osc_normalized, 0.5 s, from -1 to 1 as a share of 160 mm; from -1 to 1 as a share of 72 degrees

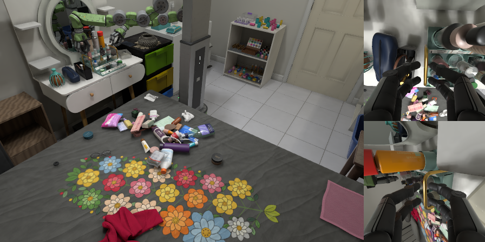R 504 366 399, -3 84 -54, 2 -54 -84, 15, tips 19 -15 146, 18 16 147, -18 16 146, -18 -15 146. L 487 662 414, 0 0 -100, 4 -100 0, 17, tips 18 18 146, 18 -16 146, -18 -15 146, -18 16 146. Base. Camera -1232 1598 1163, 48 -62 -62, -78 -63 3

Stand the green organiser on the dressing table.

[0.003, -0.029, 0.018, 0.000, 0.000, 0.000, 0.76, 0.000, 0.000, 0.000, 0.000, 0.000, 0.000, 0.000, 0.000, 0.000, 0.000, 0.000, 0.000, 0.005, 0.003, 0.039, 0.000, 0.000, 0.000, 0.76, 0.000, 0.000, 0.000, 0.000, 0.000, 0.000, 0.000, 0.000, 0.000, 0.000, -0.007, 0.001, 0.000, 0.000, 0.000]
